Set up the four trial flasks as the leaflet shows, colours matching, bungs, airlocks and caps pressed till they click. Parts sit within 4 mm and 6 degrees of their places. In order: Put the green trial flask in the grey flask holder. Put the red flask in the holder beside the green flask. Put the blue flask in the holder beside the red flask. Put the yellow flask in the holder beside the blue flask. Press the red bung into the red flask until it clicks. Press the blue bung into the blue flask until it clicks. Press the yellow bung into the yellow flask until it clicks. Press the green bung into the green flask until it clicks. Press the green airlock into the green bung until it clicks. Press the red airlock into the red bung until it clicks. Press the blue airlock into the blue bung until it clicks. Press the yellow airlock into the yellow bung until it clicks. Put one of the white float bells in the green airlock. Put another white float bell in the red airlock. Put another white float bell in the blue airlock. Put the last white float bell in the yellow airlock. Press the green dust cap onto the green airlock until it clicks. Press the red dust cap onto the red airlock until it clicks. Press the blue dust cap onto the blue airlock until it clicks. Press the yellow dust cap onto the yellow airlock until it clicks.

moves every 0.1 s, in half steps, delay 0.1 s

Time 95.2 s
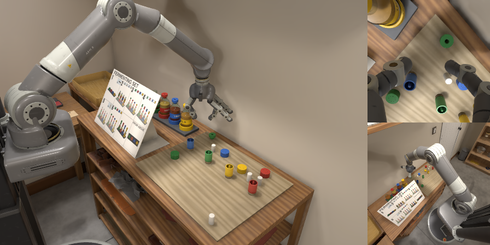C531 R517668546506599513598497480050t500462676i530623658m500536678r470624657e442546493

R529522506504534499500
R533524509502534498500
R533530509502530498500
R531536509502518498500
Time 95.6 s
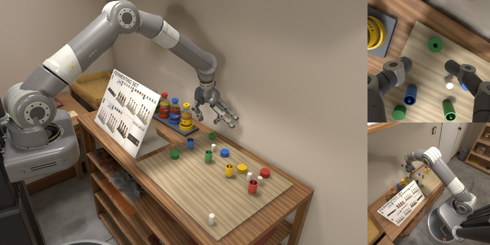C531 R524673548510599513589497455050t500462676i530623658m500536678r470624657e444552497

R529536506500506498500
R517522505
hold
hold
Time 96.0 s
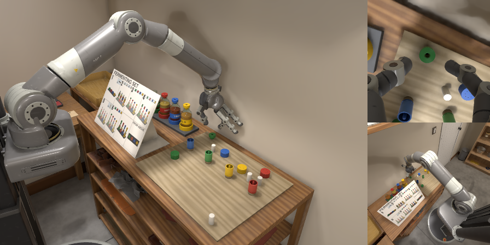C531 R530679549511599513587497450050t500462676i530623658m500536678r470624657e448560500

hold
R500524500
R500546500
R500552500
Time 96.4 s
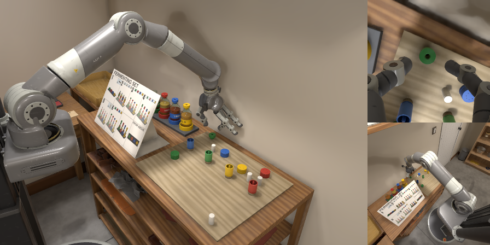C531 R529683549511599513587497451050t500462676i530623658m500536678r470624657e448560500

R500546500
R500538498
R500528498t500505500m500496501
R500518498t500512500m500489501
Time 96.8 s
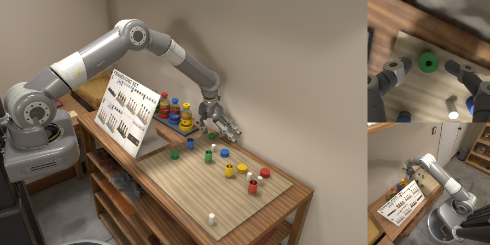C531 R529692549511599513587497451050t500462676i530623658m500536678r470624657e451567501

R498510498t500513500m500488500
R500504500t500505500m500496500
Rt500510497i500499500m500486495r500498502
Rt500521492i500497503m500467486r500494505
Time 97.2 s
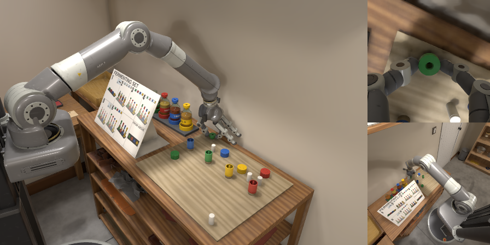C531 R529694549511598513587497450031t500472676i530623658m500526678r470624657e451568502

Rt500532485i500494505m500453475r500493506
Rt500532485i500493505m500454475r500492506
Ri500492506r500492506
R500496500t500530487i500492506m500456477r500492506
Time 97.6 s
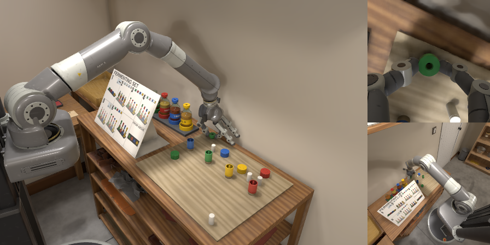C531 R529694549511598513587497450024t500475675i530615665m500523677r470616664e451568502

R500474500i500492505r500492505
R498446500i500494504m500457477r500492505
R492420497t500529487r500492505
R484406496i500495502r500492505
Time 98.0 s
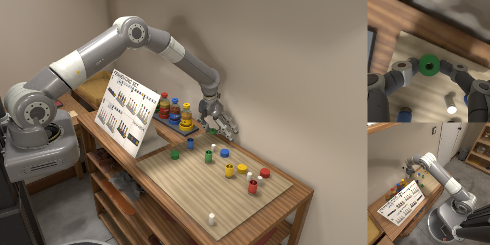C531 R529686549512598513587496450024t500475675i530606671m500523677r470607670e450564501

R473404494500498500500t500528488i500496502m500457478r500493504
R457410489500494500500i500496502r500496502
R436428482500490502500i500495503m500458478r500498501
R418446481498486502500i500495502r500498501
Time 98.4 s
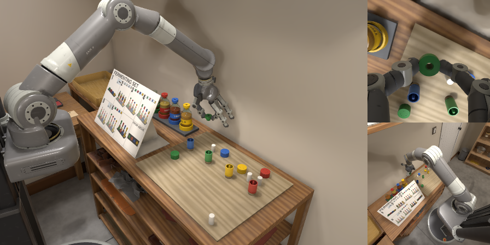C531 R521666547512598514588496453025t500475675i530602673m500523677r470599675e441548497

R409462500498482502500
R406474522500480502500
R412482545498478502500t500527488i500497501
R420484561498476502500
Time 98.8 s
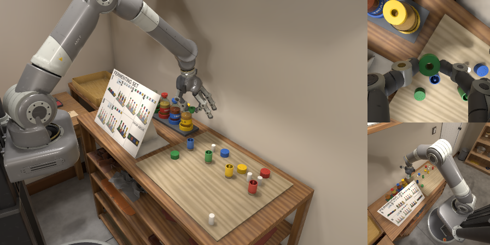C531 R501658548510598516594496465025t500475675i530597675m500523677r470598675e429534492

R426486574500476502500
R433488581500476502500
R441488584500476502500
R442490586500476502500
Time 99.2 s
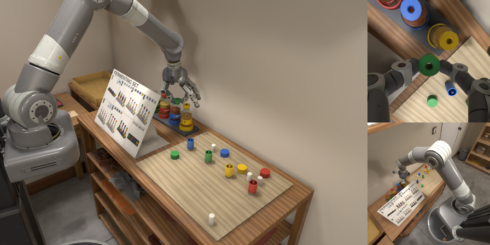C531 R486655565506598517599496484025t500475675i530595676m500523677r470598675e422532495

R445490585500476500500
R446490587500476500500
R448490589500476500500
R448492589502478500500
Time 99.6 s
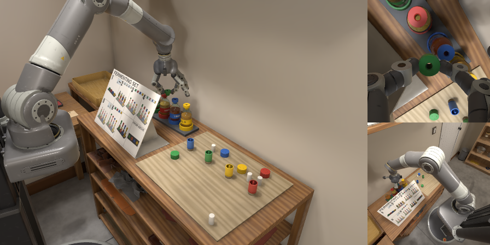C531 R473653585503599517600497502025t500475675i530595676m500523677r470598675e419536503

R446492587502480500500
R448494587500482500500
R451504586500486500500
R453518580502492500500
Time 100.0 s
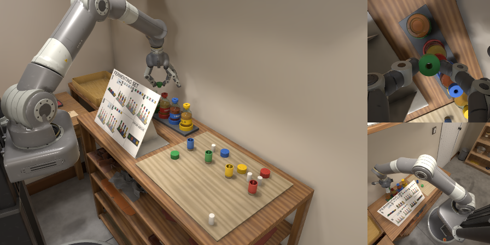C531 R462651605500599517598497517025t500475675i530595676m500523677r470598675e417544512

R467530556
R482536528
R495524509
R500506502
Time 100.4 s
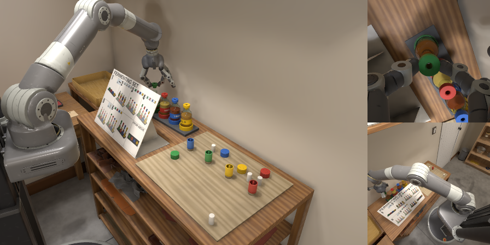C531 R455658615500599517598497520025t500475675i530595676m500523677r470598675e415554520

hold
hold
hold
R500504500
R498508498
